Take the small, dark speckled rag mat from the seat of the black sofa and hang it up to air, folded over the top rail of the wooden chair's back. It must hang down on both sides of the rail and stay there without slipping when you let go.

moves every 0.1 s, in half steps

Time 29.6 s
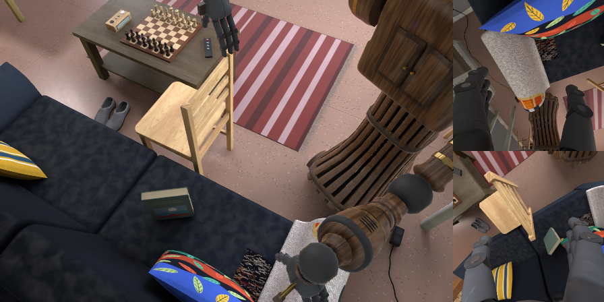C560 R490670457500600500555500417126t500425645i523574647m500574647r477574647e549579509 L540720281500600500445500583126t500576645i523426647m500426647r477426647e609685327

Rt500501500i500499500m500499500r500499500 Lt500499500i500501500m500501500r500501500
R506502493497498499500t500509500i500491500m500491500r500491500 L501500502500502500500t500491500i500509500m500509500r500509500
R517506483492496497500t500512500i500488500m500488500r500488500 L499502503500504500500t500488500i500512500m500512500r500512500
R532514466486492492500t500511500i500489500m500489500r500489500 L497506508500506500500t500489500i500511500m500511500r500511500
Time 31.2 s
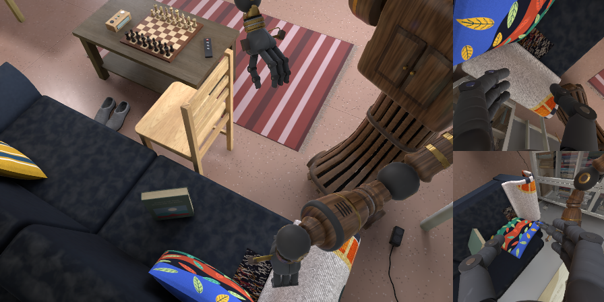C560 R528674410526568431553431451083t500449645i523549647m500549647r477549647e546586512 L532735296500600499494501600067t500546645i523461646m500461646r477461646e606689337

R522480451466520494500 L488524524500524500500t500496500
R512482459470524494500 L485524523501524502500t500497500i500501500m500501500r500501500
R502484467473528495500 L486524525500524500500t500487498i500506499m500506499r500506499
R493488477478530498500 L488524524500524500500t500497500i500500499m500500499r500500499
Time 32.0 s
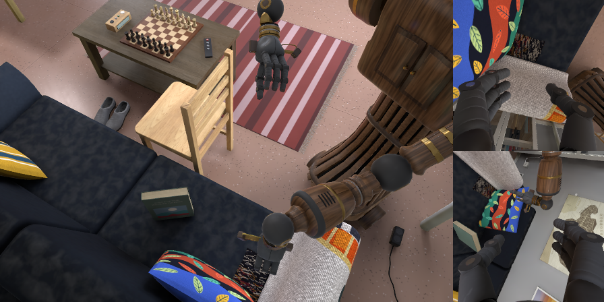C560 R524670400492544411528415455084t500448645i523550647m500550647r477550647e546605526 L526747306500600499531501595061t500540645i523461647m500461647r477461647e604689343

R483506506499518496500e503542525 L492512512501512502500
R494506507500510496500e506536517 L497508508500508500500
R498510507502508495500e505538519 L498508507500508500500
R497510510502508495500 L497506508500508500500
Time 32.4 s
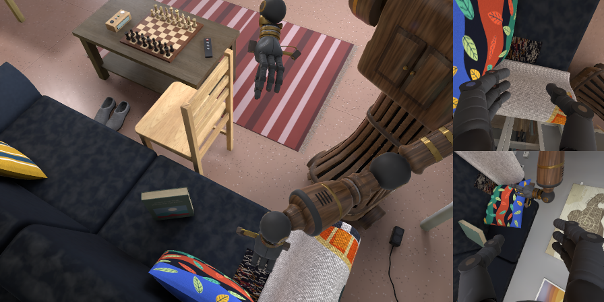C560 R523672402486545412521414453084t500448645i523550647m500550647r477550647e547613531 L525749308500600499538501593062t500540645i523461647m500461647r477461647e603688344

R495508508502508495500 L495506508500508500500
R493508509502508495500 L495508508500508500500
R491514510501510491500e513578529 L494514511500512500500
R492518512500510483500e521622533 L491518516500518500500
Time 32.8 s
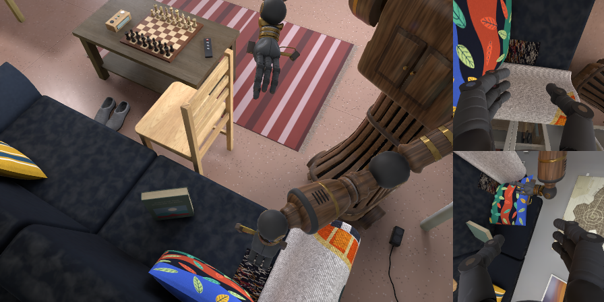C560 R521675404483547413512414451084t500448645i523550647m500550647r477550647e548625535 L523752310500600499546501589062t500540645i523461647m500461647r477461647e602688345

R495518510497506480500e519630521 L489516517500518500500
R498512501492500479500 L491512516500514500500
R498504490487494483500 L495508508500508500500
R500496483484490485500 L500506504500504500500
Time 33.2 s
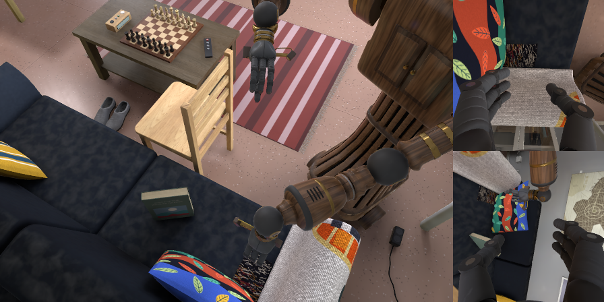C560 R520677403491542410500409458084t500448645i523550647m500550647r477550647e554655537 L522754313500600499554501584062t500540645i523461647m500461647r477461647e601686346

R498490479478488487500
R495484476472488489500 L501500502500502500500
R494480472473488491500 L500500500
R494478472474488493500
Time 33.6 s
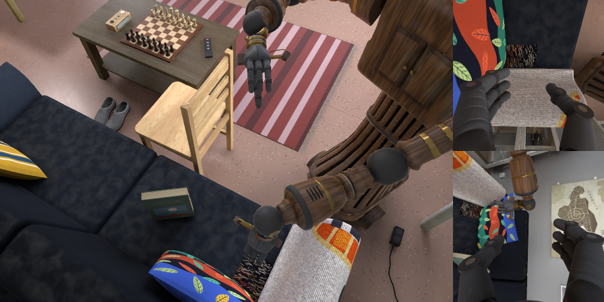C560 R519673397503524403495403476084t500448645i523550647m500550647r477550647e558680528 L522754313500600499555501584062t500540645i523461647m500461647r477461647e601686346

R495482476479492495500
R496488484486496497500
R499492492491498499500
hold
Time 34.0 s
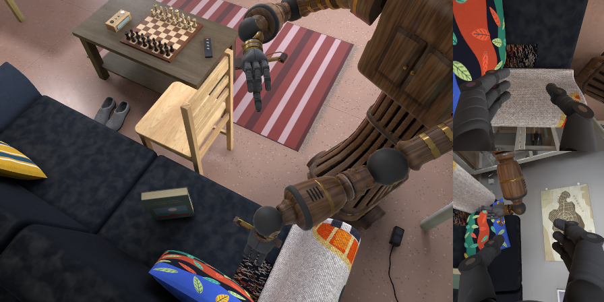C560 R519670394506514401494401485084t500448645i523550647m500550647r477550647e560691519 L522754313500600499555501584062t500540645i523461647m500461647r477461647e601686346

hold
hold
R500502500 L500502500
R501512502e498512501 L500512500e503518501
R501524502e496526501 L500524500e503532501
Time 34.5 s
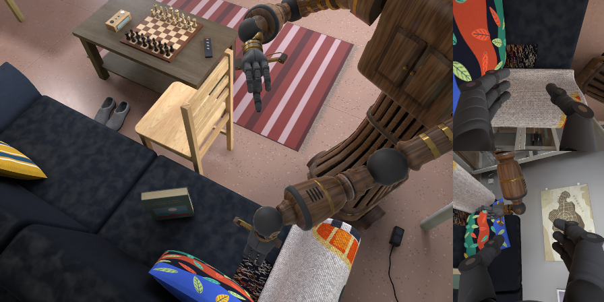C560 R519672394506514401494401485084t500448645i523550647m500550647r477550647e560692520 L522756313500600499555501584062t500540645i523461647m500461647r477461647e601687346

R500534500e497536499 L501536502e503542501
R500544500e501544497 L500544500e500542500
R500554500e506550498 L502554499e499542498
R500552500e505548496 L500550500e499540498
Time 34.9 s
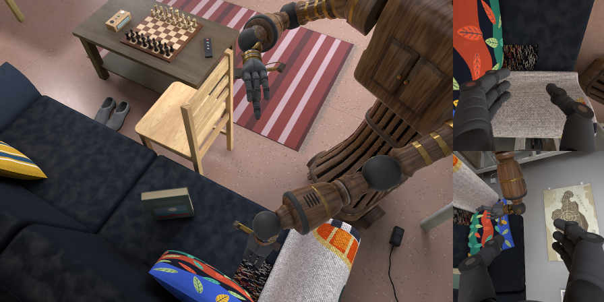C560 R519682394506514401494401485084t500448645i523550647m500550647r477550647e560702519 L522766313500600499555501584062t500540645i523461647m500461647r477461647e601696346

R500544500e501544497 L500542500e500540500
R500538500e498540501 L500538500e500542500
R501538502e498540501 L500540500e500544500
R503542501e500542500 L500542500e500544500
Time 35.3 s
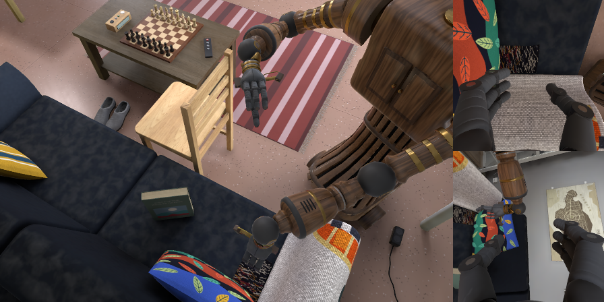C560 R519691394506514401494401485084t500448645i523550647m500550647r477550647e560711519 L522775313500600499555501584062t500540645i523461647m500461647r477461647e601705346

R502542499e499544498 L500540500e500544500
R500540500e499544498 L500540500e500544500
R500542500e499544498 L500544500e500544500
R500544500e500544500 L500546500e500544500
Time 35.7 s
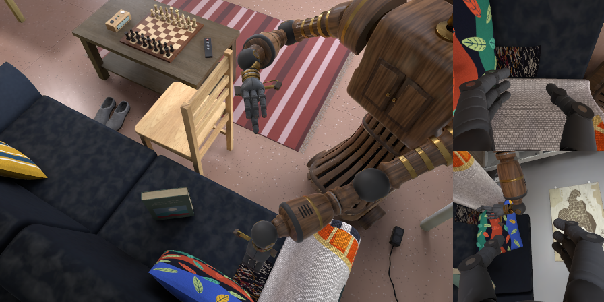C560 R519701394506514401494401485084t500448645i523550647m500550647r477550647e560721519 L522785313500600499555501584062t500540645i523461647m500461647r477461647e601715346

R500542500e500544500 L500542500e500544500
R500536500e496538501 L500534500e503546501
R501524502e493530503 L500524500e503542503
R503510501 L500512500
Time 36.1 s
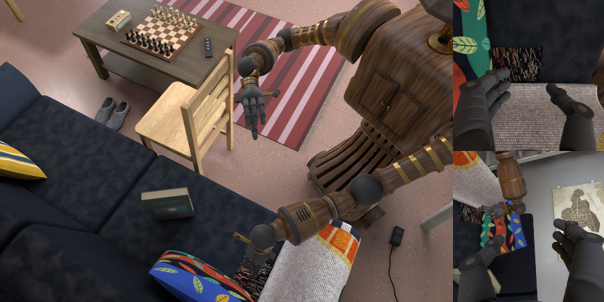C560 R519709394506514401494401485084t500448645i523550647m500550647r477550647e559729520 L522793313500600499555501584062t500540645i523461647m500461647r477461647e601725346

R502502499
hold
hold
hold
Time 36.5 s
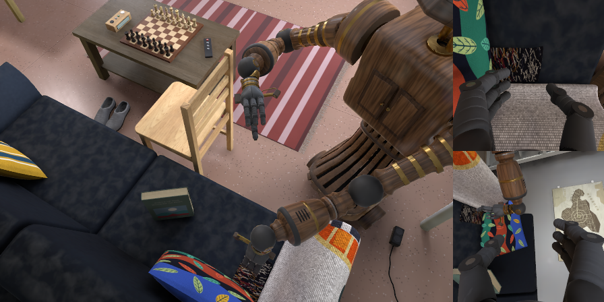C560 R519709394506514401494401485084t500448645i523550647m500550647r477550647e559730519 L522793313500600499555501584062t500540645i523461647m500461647r477461647e601725346

R500502500 L502502499
R501512502e500510500 L502510499e503516501
R501526502e498526501 L500526500e503530501
R500540500e499540498 L501542502e501542502
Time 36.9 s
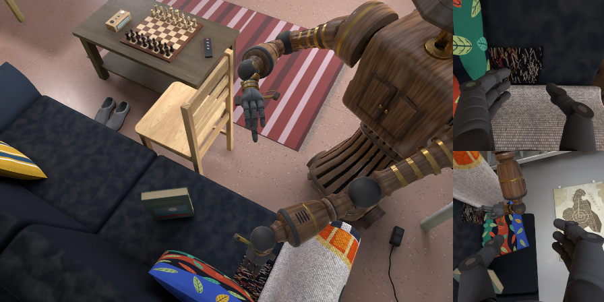C560 R519714394506514401494401485084t500448645i523550647m500550647r477550647e559733520 L522798313500600499555501584062t500540645i523461647m500461647r477461647e601728346

R500550500e503548497 L498550501e500542500
R500554500e505550496 L500554500e499542498
R500548500e503546497 L500548500e500542500
R500544500e501544497 L500542500e502544499
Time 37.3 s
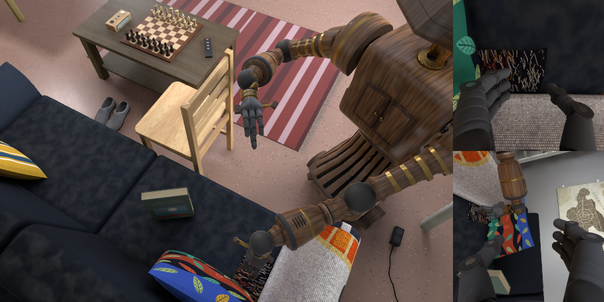C560 R519725394506514401494401485084t500448645i523550647m500550647r477550647e560743519 L522809313500600499555501584062t500540645i523461647m500461647r477461647e601737346

R500540500e500542500 L500538500e501544502
R500538500e498540501 L500538500e503544501
R502528499e493534503 L500530500e501546502
R502514499 L500516500e503528501
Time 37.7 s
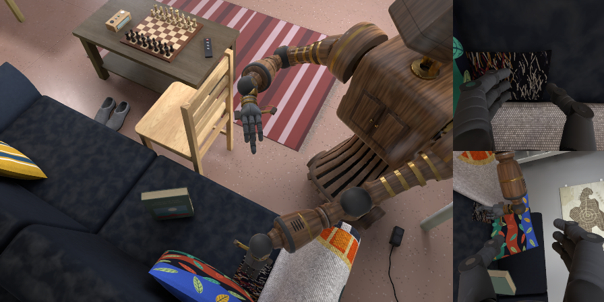C560 R519733394506514401494401485084t500448645i523550647m500550647r477550647e560752519 L522817313500600499555501584062t500540645i523461647m500461647r477461647e601747346

hold
R501500502
hold
hold
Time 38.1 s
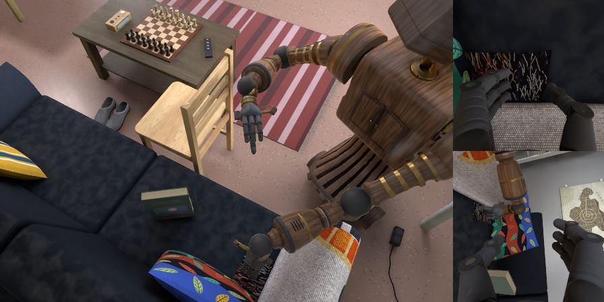C560 R519733394506514401494401485084t500448645i523550647m500550647r477550647e559753520 L522817313500600499555501584062t500540645i523461647m500461647r477461647e601748346

L503508501500498500500
L503516503500496500500
L503524503500494500500
L501528504500494500500
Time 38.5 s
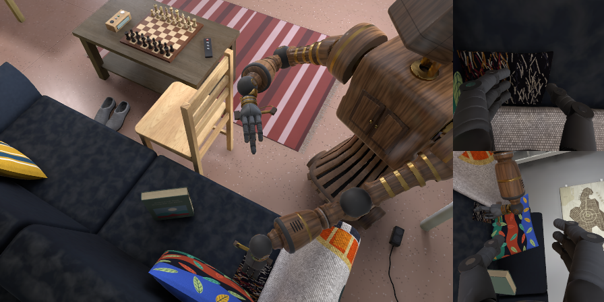C560 R519733394506514401494401485084t500448645i523550647m500550647r477550647e559753520 L522821314500600499552501586062t500540645i523461647m500461647r477461647e601748346

L501524504501494502500
L501518502
L501516502500496500500
L503520503
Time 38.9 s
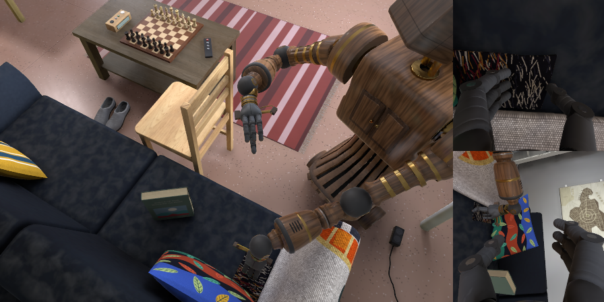C560 R519732395506514401494401485084t500448645i523550647m500550647r477550647e559753520 L522823314499600498549502587061t500540645i523462646m500462647r477461646e600747346

L503520503m500499500
L504520505i500498500
hold
Li500497500m500498500
Lt500496500i500503500m500504500r500504500
L504512505t500495500i500504500m500505500r500505500
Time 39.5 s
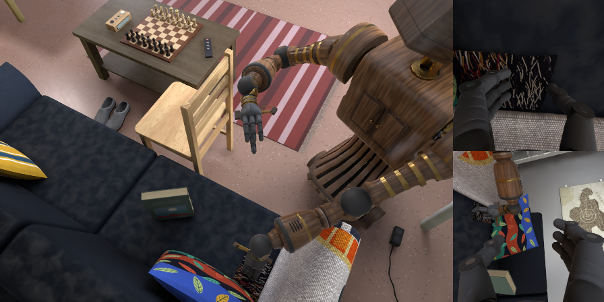C560 R519732395506514401494401485084t500448645i523550647m500550647r477550647e559753520 L522823314499600498549503587060t500540645i523463646m500462646r477462646e600747346

L506506504
L506504504t500495500i500505500
Lt500495500m500505500r500505500
Lt500495500i500505500
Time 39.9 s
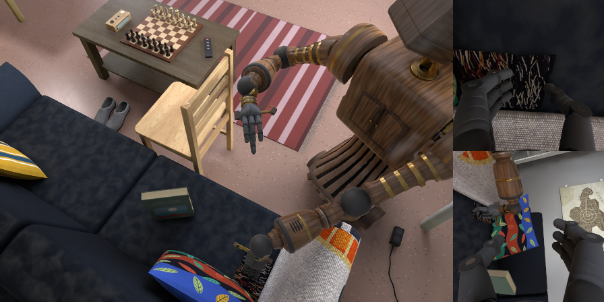C560 R519733394506514401494401485084t500448645i523550647m500550647r477550647e559753520 L522823314499600498549502587053t500535645i523465646m500465646r477464646e601748346

L503506503t500495500m500505500r500505500
Lt500495500i500505500m500505500
Lt500495500r500505500
Lt500495500m500505500r500505500
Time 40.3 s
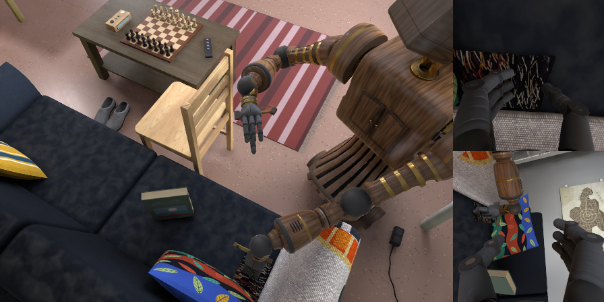C560 R519733394506514401494401485084t500448645i523550647m500550647r477550647e559753520 L522823314499600498549502587046t500531645i523468646m500467647r477466646e601748346

Lt500495500i500505500m500501500r500500501
Lt500495500r500499500
L504506505t500495500
Lt500495500i500505500
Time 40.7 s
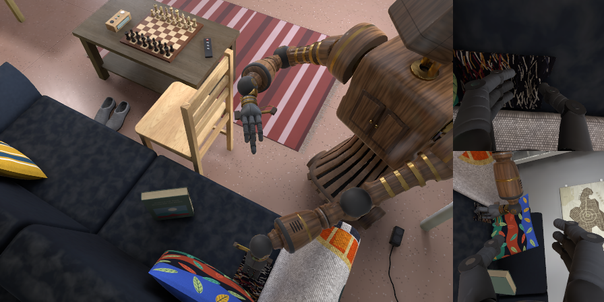C560 R519733394506514401494401485084t500448645i523550647m500550647r477550647e559753520 L522823314499600498549502587042t500526645i523469647m500466647r477465646e601748346

Lt500495500
Lt500495500
Lt500495500i500506500
Lt500495500
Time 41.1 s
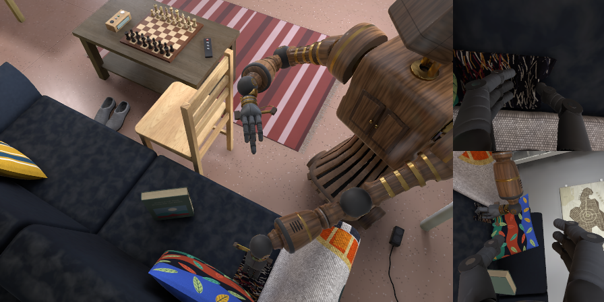C560 R519733394506514401494401485084t500448645i523550647m500550647r477550647e559753520 L522823314499600498549502587037t500521645i523469647m500466647r477465646e601748346

Lt500495500i500502500
Lt500495500i500501499
Lt500495500
Lt500495500
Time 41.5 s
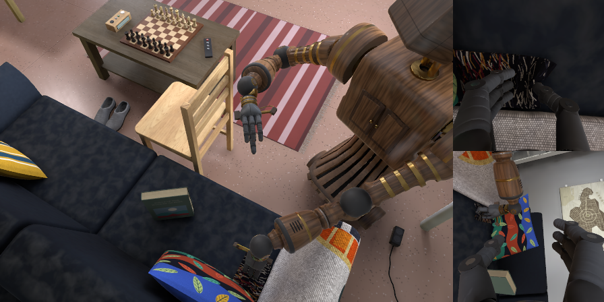C560 R519733394506514401494401485084t500448645i523550647m500550647r477550647e559753520 L522823314499600498549502587032t500515645i523469647m500466647r477465646e601748346

Lt500495500i500501500
Lt500495500i500500501
Lt500495500
Lt500495500m500501500
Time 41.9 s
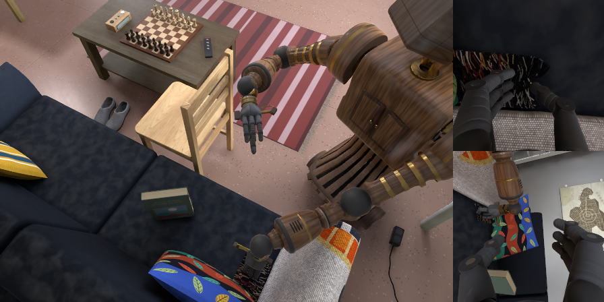C560 R519733395506514401494401485084t500448645i523550647m500550647r477550647e559753520 L522823314499600498549502587027t500511645i523468647m500466647r477465646e601748346

Lt500495500
Lt500494500
Lt500494500
Lt500494500
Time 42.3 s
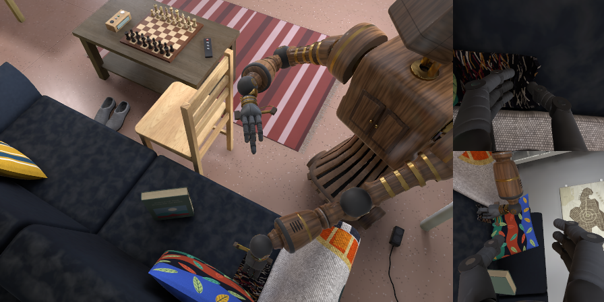C560 R519733395506514401494401485084t500448645i523550647m500550647r477550647e559753520 L522823314499600498549502587022t500506646i523468647m500466647r477465646e601748346

Lt500491496i500506499m500506500r500505500
Lt500482489i500513497m500512498r500512498
Lt500474482i500519495m500518496r500518497
Lm500517496
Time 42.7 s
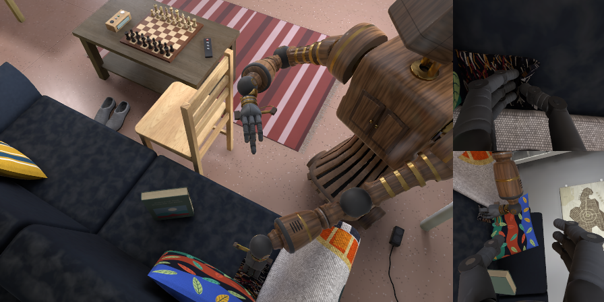C560 R519733394506514401494401485084t500448645i523550647m500550647r477550647e559753520 L522823314499600498549502587003t500492638i523478645m500471646r477474645e601748346

Lt500484489i500513497m500515497r500512498
Lt500490494i500509498m500513497r500508498
Lr500507498
Lt500492495i500508498m500515497r500508498
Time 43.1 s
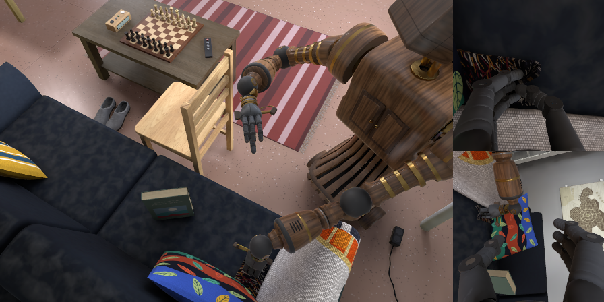C560 R519733395506514401494401485084t500448645i523550647m500550647r477550647e559753520 L522823314499600499549502587000t500488637i523483644m500472646r477479644e601748346

hold
hold
L503506503
L500500500498500501500i500507498m500516496
L497492493494500502500
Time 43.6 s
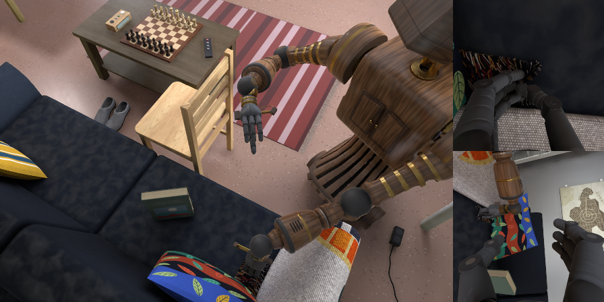C560 R519733394506514401494401485084t500448645i523550647m500550647r477550647e559753520 L522822314498600498549503587000t500488638i523485644m500472647r477481644e601749346

L492476484489500504500
L486462475484500508500m500517495r500504499
L481458467479500512500i500503499
L478462459475500514500
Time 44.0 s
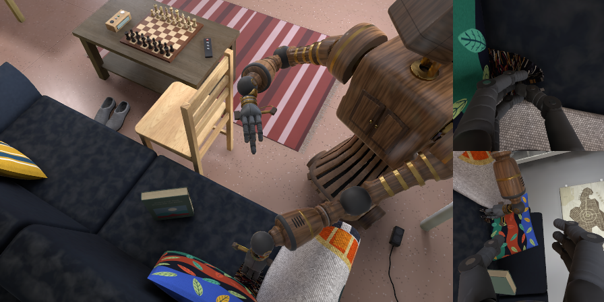C560 R519733394506514401494401485084t500448645i523550647m500550647r477550647e559753520 L519816308492599486548516586000t500487637i523490642m500472647r477486643e602751349

L475470456473500514500r500501500
L475474456473500514500m500518495
L480464465481500512500
L487454477489500506500
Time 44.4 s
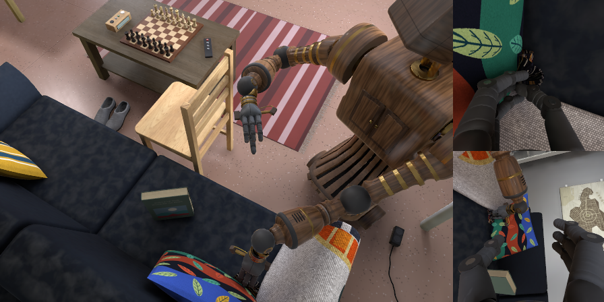C560 R519733394506514401494401485084t500448645i523550647m500550647r477550647e559753520 L514809299483594470545535582000t500488638i523491642m500473647r477487643e603752350

L490454485r500501500
L492464490i500501500
L495478493
hold
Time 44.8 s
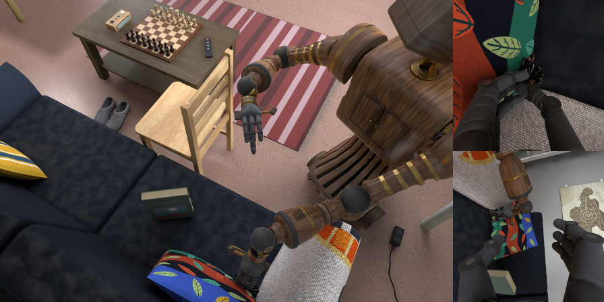C560 R519733394506514401494401485084t500448645i523550647m500550647r477550647e559753520 L513802297482593468545537581000t500488638i523492642m500473647r477488643e602751349

L499494498
hold
hold
hold
Lm500518494
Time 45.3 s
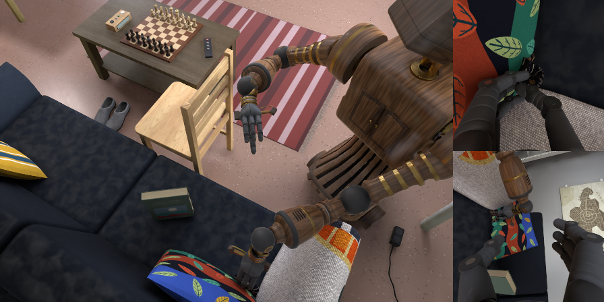C560 R519733394506514401494401485084t500448645i523550647m500550647r477550647e559753520 L512802297482593467545537581000t500487638i523492642m500473647r477488643e602751349

hold
R502496499 L499494498
R502488499e499490498 L499486498e500490500
R500478500e499478498 L499476498e500478500
